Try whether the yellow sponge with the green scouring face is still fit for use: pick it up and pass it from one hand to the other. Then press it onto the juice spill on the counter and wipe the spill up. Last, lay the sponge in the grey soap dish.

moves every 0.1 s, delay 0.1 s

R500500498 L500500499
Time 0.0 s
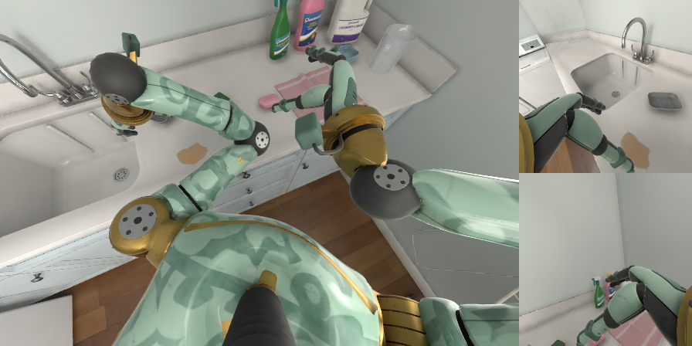C567 R513549308439547564554464576081t513490603i518589604m503590605e574524238 L436581315508586550594477525080t513510603i518411604m503411605e495574298

L499500499
L497500501502499500500
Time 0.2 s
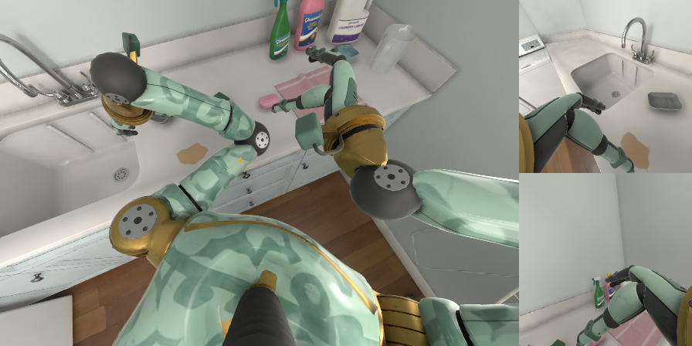C567 R513549308439547564554465577081t513490603i518589604m503590605e574524238 L436581315508586550594477525080t513510603i518411604m503411605e495575298

L493500505504497499500
L489500510506496498500e497496503
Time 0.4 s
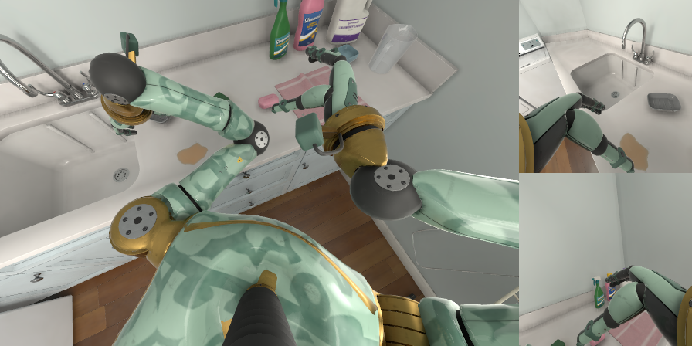C567 R513549308439547564554465577081t513490603i518589604m503590605e574524238 L435581316508585551594476525080t513510603i518411604m503411605e494575298

L485501515508494497500e495493504
L482502519511492495500e492492506
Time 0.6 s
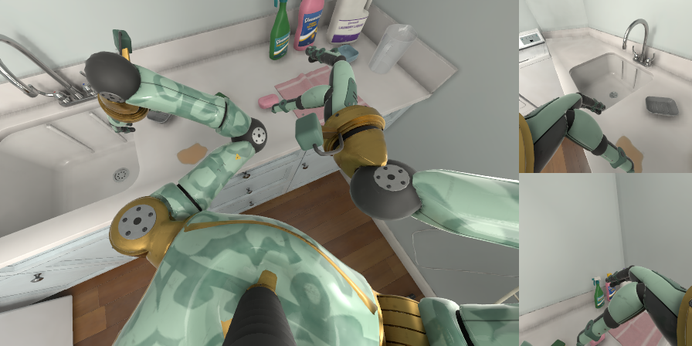C567 R513549308439547564554464577081t513490603i518589604m503590605e574524238 L432581319507583556592473527080t513510603i518411604m503411605e493574299

L480503523514490493500e490492508
L477505527517489491500e489491508
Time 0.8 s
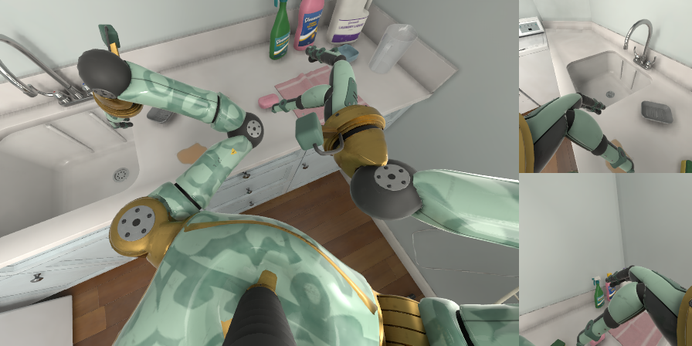C567 R513549308439547564554465577081t513490603i518589604m503590605e574524238 L428582324507577563589466531080t513510603i518411604m503411605e492571300

L476507530521487488500e487489508
L476509532524484484500e486488508
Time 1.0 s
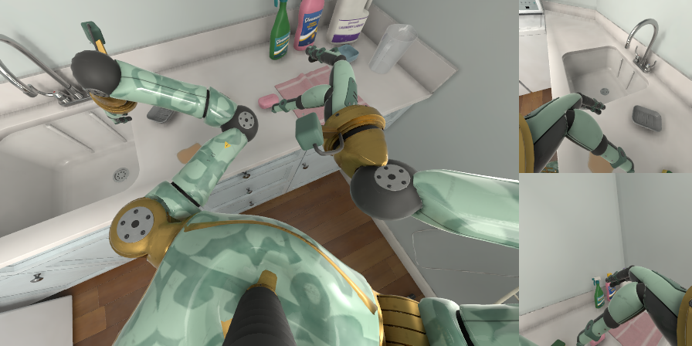C567 R513549308439547564554465577081t513490603i518589604m503590605e574524238 L423583331507568573583455533080t513510603i518411604m503411605e489569302

L477511534527482479500e484487508
L479513535530480475500e483486507
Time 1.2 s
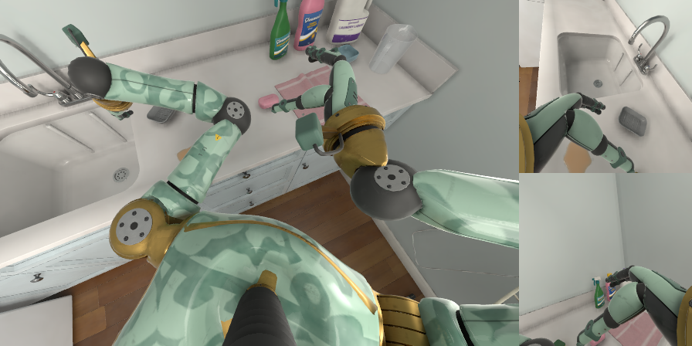C567 R513549308439547564554464577081t513490603i518589604m503590605e574524238 L417585339506552585572439533080t513510603i518411604m503411605e486566304

L482515535532477470500e482486506
L486516534534474464500e481485505
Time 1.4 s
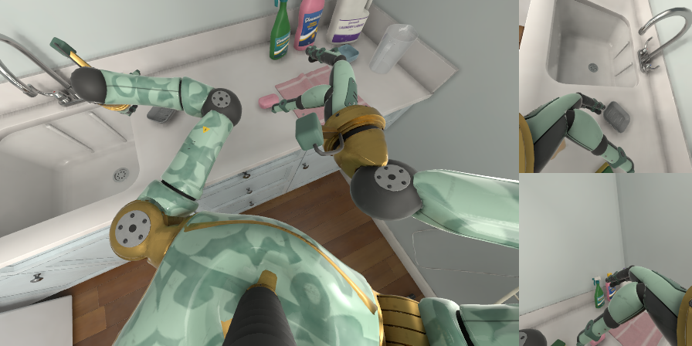C567 R513549308439547564554465577081t513490603i518589604m503590605e574524238 L413587347500531595553419526080t513510603i518411604m503410605e482563306

L490516532535471458500e482483503
L494517530535469453500e481483502
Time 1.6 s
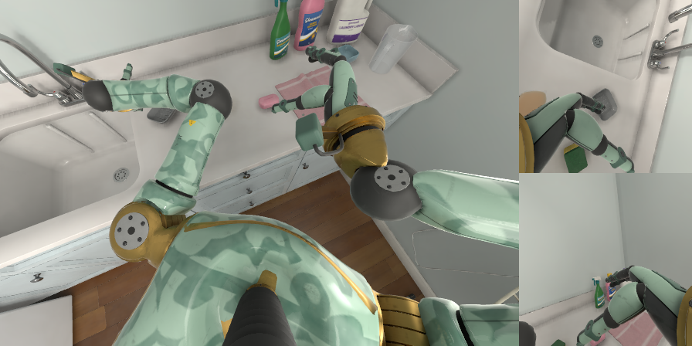C567 R513549308439547564554464577081t513490603i518589604m503590605e574524238 L409591357481502598514401505080t513510603i518411604m503410605e476558307

L500518527534468448500e481484501
L506519524532468443500e481484500
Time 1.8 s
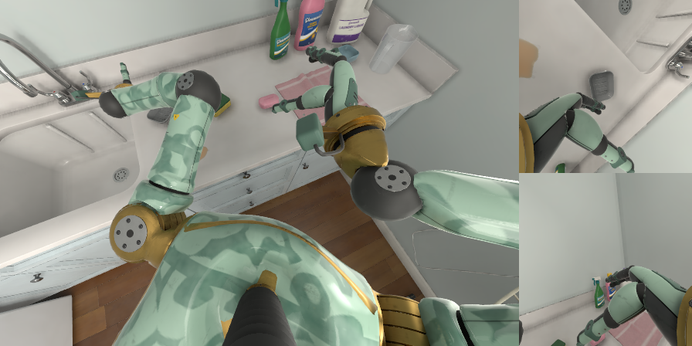C567 R513549308439547564554464577081t513490603i518589604m503590605e574524238 L407593362463491592487402485080t513510603i518411604m503410605e473556307

L513519522530469440500e480485499
L520517520527470437500e481484497
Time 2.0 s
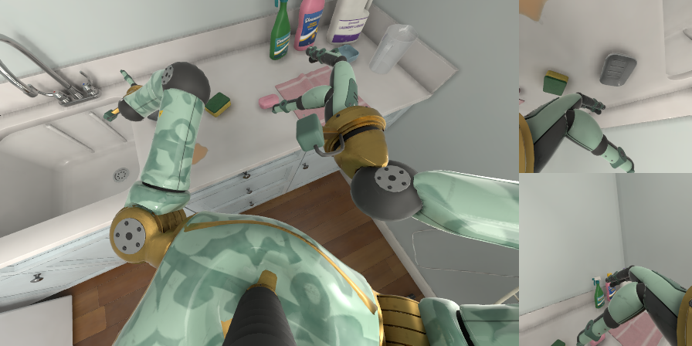C567 R513549308439547564554464577081t513490603i518589604m503590605e574524238 L408598367438492578455422456080t513510603i518411604m503410605e469552307

L527515519524471435500e482485496
L535512518521473436500e482487496
